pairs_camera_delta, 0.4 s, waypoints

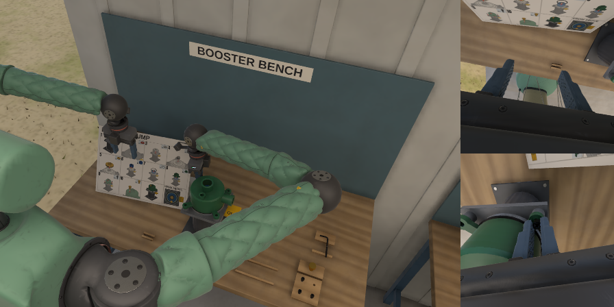R -121 99 1401, 0 77 63, 20 -62 76, 12. L -390 -4 1320, -4 71 70, 94 27 -22, 68. Base. Camera 1997, 4 -71 -70

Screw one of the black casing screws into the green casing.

R: position x=+0 y=+2 z=+0 rotation rx=-0.1 ry=+0.9 rz=+0.6 grip=+15 | L: position x=+0 y=+0 z=+0 rotation rx=+0.0 ry=+0.0 rz=+0.1 | base forward=+0 left=+0 turn_left=+0.0
